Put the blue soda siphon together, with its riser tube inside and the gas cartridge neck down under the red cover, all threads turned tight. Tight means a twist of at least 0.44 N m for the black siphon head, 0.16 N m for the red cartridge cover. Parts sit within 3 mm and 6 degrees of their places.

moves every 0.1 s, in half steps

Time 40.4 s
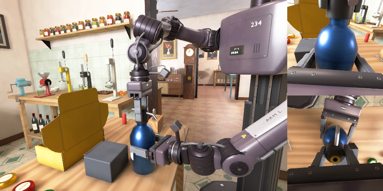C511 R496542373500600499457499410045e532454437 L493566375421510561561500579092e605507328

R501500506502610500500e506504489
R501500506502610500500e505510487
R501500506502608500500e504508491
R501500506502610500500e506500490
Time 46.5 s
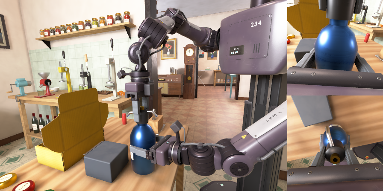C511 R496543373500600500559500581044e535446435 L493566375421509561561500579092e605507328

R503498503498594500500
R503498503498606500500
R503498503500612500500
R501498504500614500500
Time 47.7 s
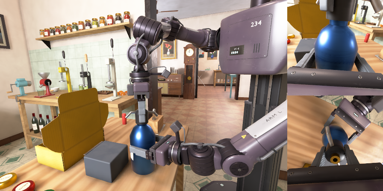C511 R496543373500600499496499400044e532455437 L493566375421509561561500579092e605507328

R501498506502614500500e506504489
R501498506502612500500e506504489
R501498506502612500500e506506489
R501498506502614500500e506506489
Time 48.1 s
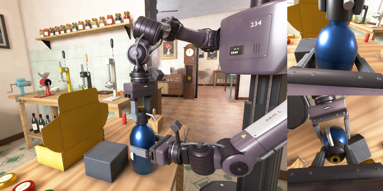C511 R496543373500600499428500431044e532455437 L493566375421510561561500579092e605507328

R501498506502612500500e506504489
R503498505502612500500e506504489
R503498505502612500500e506504489
R503498505502614500500e506504489
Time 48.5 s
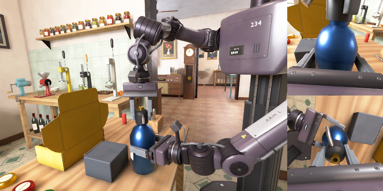C511 R496543373500600500402500521044e532455437 L493566375421509561561500579092e605507328

R504498507502614500500e504506491
R504498507500612500500e504504491
R503498505500612498500e504508491
R503498505500610500500
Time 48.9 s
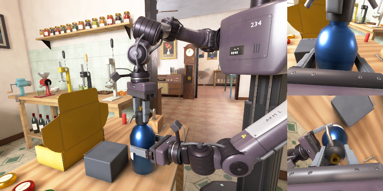C511 R496543373500600500453500588044e532455437 L493566375421510561562500579092e605507328

R503498505500600500500
R503498505500584500519
R503498505500550500500
R503498505500518500500
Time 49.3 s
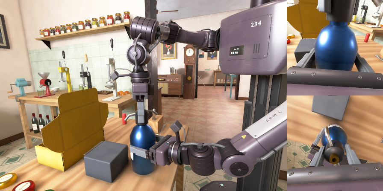C511 R495543374500600500502500600057e531459437 L493566375421509561561500579092e605507328

hold
hold
hold
R504496501500492500500
R504476501500466500500e508474490
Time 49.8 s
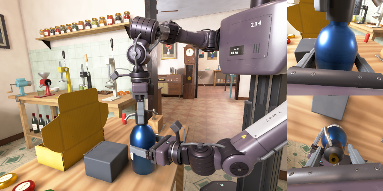C511 R496543374500600500500500600063e531459437 L493566375421509561561500579092e605507328

R504454501500436500500e512454489
R502450502500412500500e515448493
R503460503500398500500e518450488
R503476503500392500500e515466486
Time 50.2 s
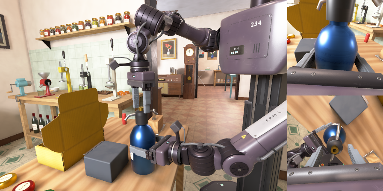C511 R496534373500600500441500581063e533446437 L493566375421509561561500579092e605507328

R503490503500390500500
R503498503500390500500
R503500503500390500500e508496488
R503500503500390500500e504506489
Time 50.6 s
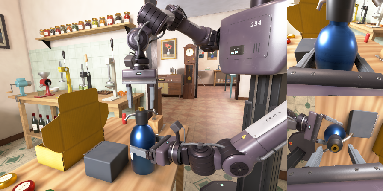C511 R496533373500600500400500509063e535442437 L493566375421509561561500579092e605507328

R503500503500390500500e502508491
R503498503500390500500e502506491
R503502503500396500500e502508491
R503522503500422500500e498522490
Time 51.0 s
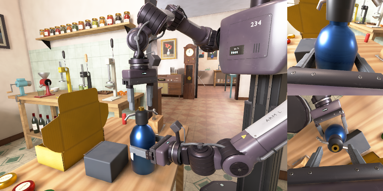C511 R496533373500600500426500432063e535442436 L493566375421509561561500579092e605507328

R503542503500450500500e494536491
R502546502500468502500e494540491
R502538502500476502460e496536491
R503522503500486500460
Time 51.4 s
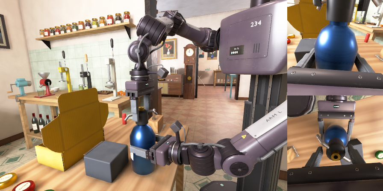C511 R496542373500600500448500415063e533449436 L493566375421509561561500579092e605507328

R503506503498496500460
hold
R502496502500500500500
R502498502500500500460
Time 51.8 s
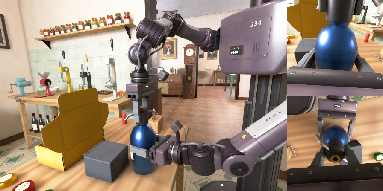C511 R496543373500600500452500413045e533449436 L493566375421509561561500579092e605507328

R503498503500500500490
R503498503500500500490
R503498503500500500490
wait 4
R503498503500534500500
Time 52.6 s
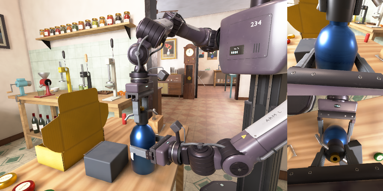C511 R496543373500600500452500412045e533450436 L493566375421509561561500579092e605507328

R503498503500568500500
R503498503500588500500
R503498503500598500500
R503498503500602500500e501520494
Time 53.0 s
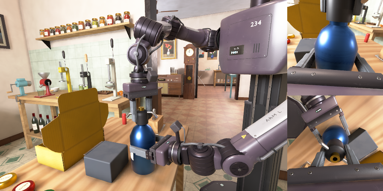C511 R496544373500600500409500458045e532454436 L493566375421509561561500579092e605507328

R503498503500604500500e503510493
R503498503500602500500e504506491
R503498503500602500500e504504491
R501498504500604500500e504506491
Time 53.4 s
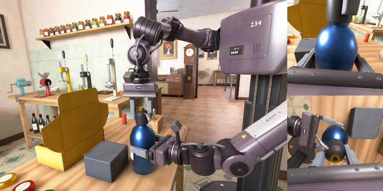C511 R496544373500600500406500535045e532455436 L493566375422509561562500579092e605507328

R501498504500602500500e503506493
R501498504500592500500e503506493
R501498504500580502500e503506493
R501498504500566502500
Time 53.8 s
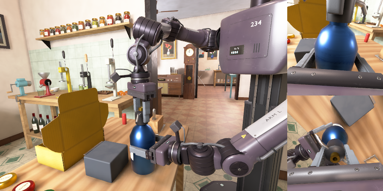C511 R496544373500600500445500584045e532455436 L493566375422510561562500579092e605507328

R501498504500552500500
R499498506500544500500
R501498506500536500500
R505498503500522500500
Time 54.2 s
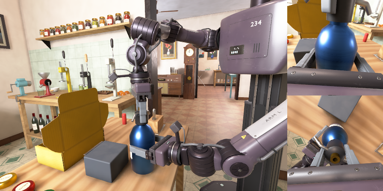C511 R495544373500600500478500598045e531457437 L493566375423509563563500578091e605507328

hold
hold
R504498501500502500519
hold
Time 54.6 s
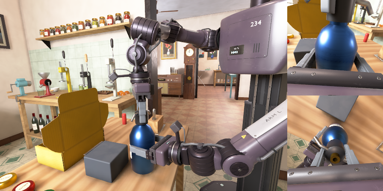C511 R495544374500600500483500599045e531457437 L493566375422509562562500578090e605507328

hold
hold
hold
hold
R503496503
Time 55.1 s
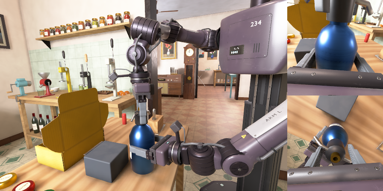C511 R496544373500600500484500599064e531457437 L493566375421509561561500579090e605507328

R503476503500494500500e505486495
R505456503500486500500e507468496
R503450503500480502500e511460494
R503462503500476500500e510472492
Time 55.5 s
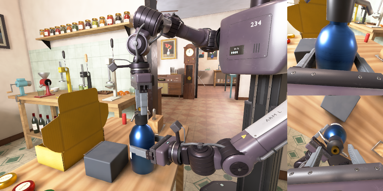C511 R496535373500600500472500596064e532451437 L493566375421509561561500579090e605507328

R502500502500478500500e506498490
R502536502500482500500
R503546503500484500500
R503538503500488500500
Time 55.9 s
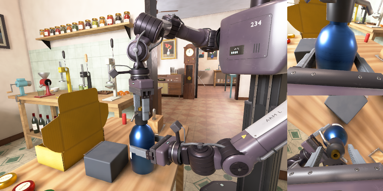C511 R496542373500600500459500591064e532452437 L493566375421509561561500579090e605507328

R505522503500494500500
hold
hold
R503498503500500500460
R501498504500500500460
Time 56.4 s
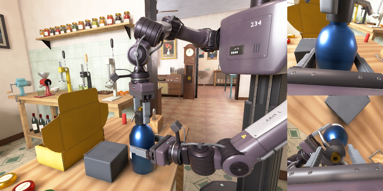C511 R496544374500600500458500591064e532454436 L493566375421509561561500579090e605507328

R502498502500500500460
hold
R503498503500500500460
R503498503498500500460
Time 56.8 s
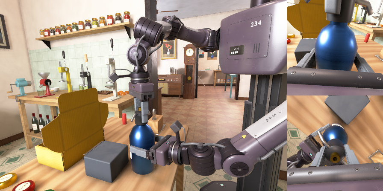C511 R496544374500600500458500591045e532454436 L493566375421510561561500579090e605507328

R504498501498502500490
R504498501500514500490
R502498502500526500490
R502498502498530500500
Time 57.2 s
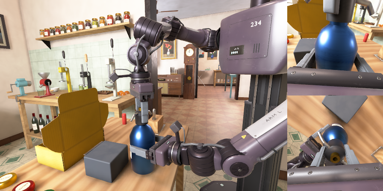C511 R496544373500600500465500594045e532454436 L493566375422510562563500578090e605507328

R501498504498534500500 L500498500500496502490
R503498503500532500500
R503498503500528500500
R503498503500522500500
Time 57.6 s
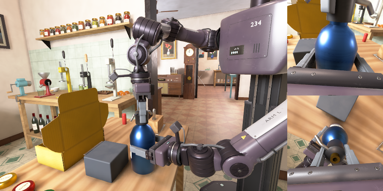C511 R496544373500600500485500599046e532456437 L493566375423509563564500577090e605507329

R503498503500518500500
hold
hold
R503498503500506500520
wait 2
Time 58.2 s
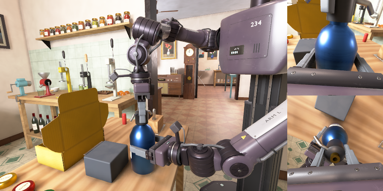C511 R496544373500600500489500599045e531456437 L493566375423509563563500577089e605507329

hold
hold
R502500502
R502496502
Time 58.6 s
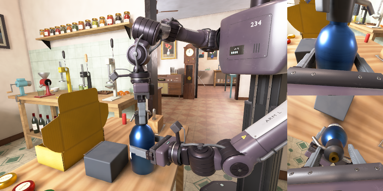C511 R496544374500600500491500600065e531456437 L493566375421509561561500579089e605507328

R504470501
R503442505498498500479
R504430526496488499500e493454534
R505432550491474496500e484440569
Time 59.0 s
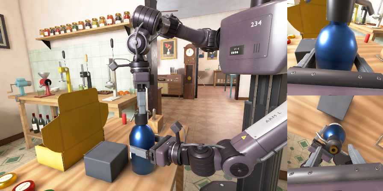C511 R496533375500600499487501599065e531449441 L493566375421508561561500579089e605507329

R505454581484458493500e475452612
R509480605478444495500e475476647
R511494614472438496500
R511496614471438498500
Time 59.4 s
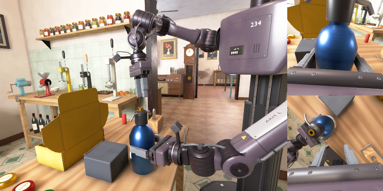C511 R497527393506599486456515588044e526442473 L493566375421509561561500579089e605507328

R512504610472438502500
R514514610470438504500
R515524607469438507500
R517530605467440509500
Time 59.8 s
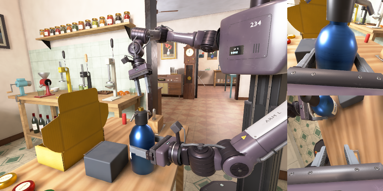C511 R499530420516593466417531547044e532448504 L493566375421509561561500579089e605508328

R516538603466442514500
R518542600465444516500e548554580
R520544600465446518500e548552567
R519546598463446520500e542542552
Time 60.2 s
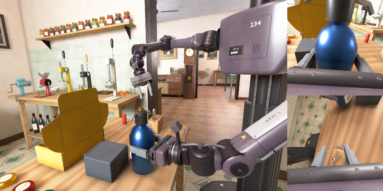C511 R502538440523585452404528505044e544459524 L493566375421509561561500579089e605507329

R521552587458446525500
R525556568459448527500
R525552529470462521500
R521542493483480514500
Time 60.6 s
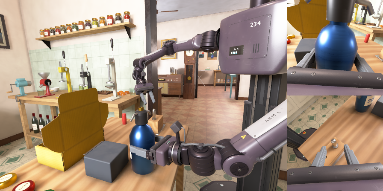C511 R507552458531572438409504460044e550465530 L493566375421509561561500579089e605508329

R515524484493492508500
hold
R502498500500500500500
hold
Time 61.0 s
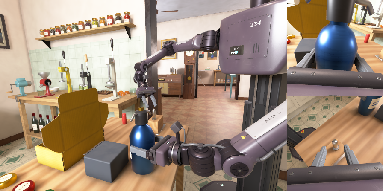C511 R509555456531571436410500456044e549465529 L493566375421509561561500579089e605508329

hold
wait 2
R503496497
hold
hold
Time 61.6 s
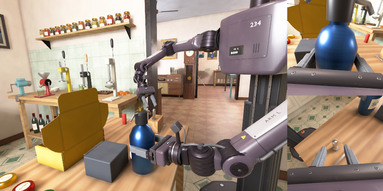C511 R509555456531571436410500456044e549465529 L493566375421508561561500579089e605508329

R502498500
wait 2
R509512486
R514526472
R518530471
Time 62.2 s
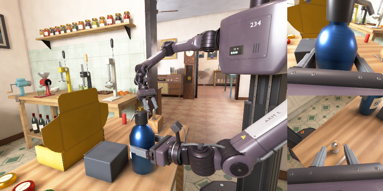C511 R510559452531571436410500456044e548466528 L493566375421509561561500579089e605508329

R517526474
R514522479
R511516483500500500460
R506508490500500500460
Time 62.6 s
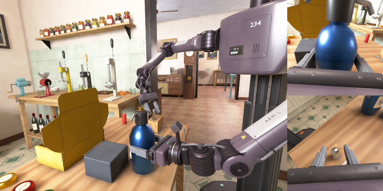C511 R513564448531571437410501456044e546467526 L493566375421509561561500579089e605508329

R503500497500500502460
hold
hold
R502498500500500500466
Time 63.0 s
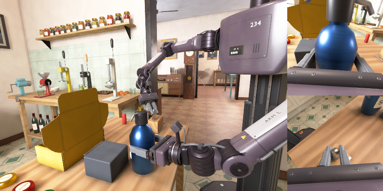C511 R513564448531571437410500456019e546467526 L493566375421508561561500579089e605508329

hold
hold
R502494498
R498472490
R493444479502500502500
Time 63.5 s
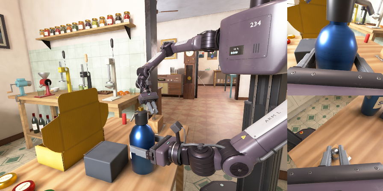C511 R513562447531571437410501456016e546466526 L493566375421509561561500579089e605508329

R480426447501498504500
R473422424505498503500
R469420413507498503500
R470422410507498503500
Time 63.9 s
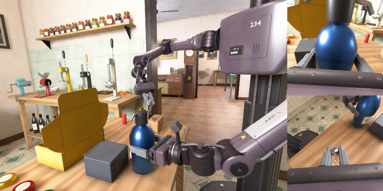C511 R507547435530574439410500455016e541463521 L493566375421509561561500579089e605508329

R472426408507498505500
R473430404507498505500
R477440396507498505500
R482450391507500505500
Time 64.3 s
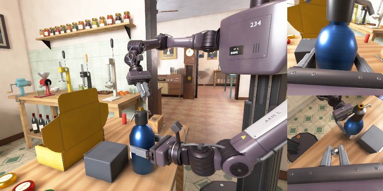C511 R500530411529578445411500454016e531457505 L493566375421508561561500579089e605508329

R488462388507500505500
R491468383507498505500
R497478382507498505500e477476378
R500486385505500505500
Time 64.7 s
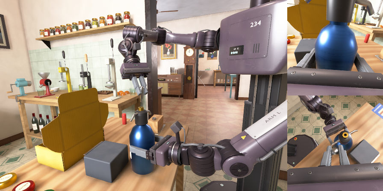C511 R498523385527582450412500453016e524452482 L493566375421508561561500579089e605508329

R500490408505500503500
R502494436503500503500
R501496469500500502500
R503496493
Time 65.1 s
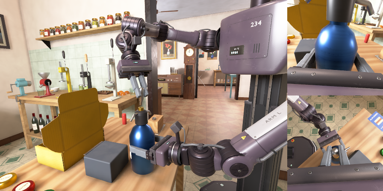C511 R498522369526584452412500452016e524451466 L493566375421508561561500579089e605508329

hold
hold
hold
hold
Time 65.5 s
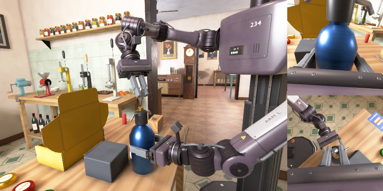C511 R497522369526584452412500452016e524451466 L493566375421508561561500579089e605508329

R503500503
hold
hold
hold
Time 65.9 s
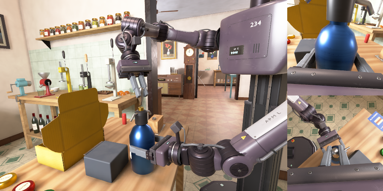C511 R497522370526584452412500452016e524451466 L493566375421508561561500579089e605508329

R502504502502500502500
R502508502
R502506502
R503506503
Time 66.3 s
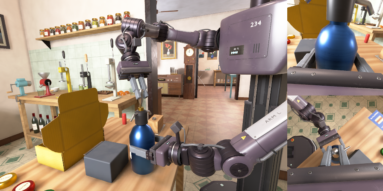C511 R497523370525584453412500452016e524451466 L493566375421508561561500579089e605508329

R504504501
R506502499
R505500497
R504500499498500500500
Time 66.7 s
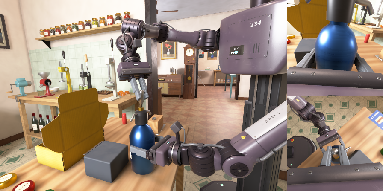C511 R498524369525584453412500452016e524451466 L493566375421508561561500579089e605508329

R501500504491500496500
R500498508481500490500
R498498511477500487500
R496500511477500489500
